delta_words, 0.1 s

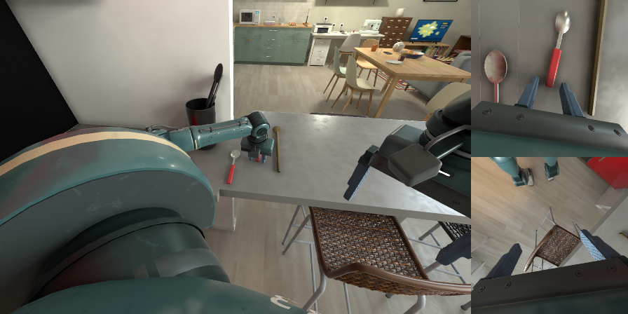R 222 238 150, 0 100 0, -60 0 80, 110. L 87 493 581, 10 94 33, 96 0 -29, 40. Camera 1412, 0 64 77, 100 0 0

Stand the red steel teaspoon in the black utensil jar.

R right 0 L near 1 tipaway 0
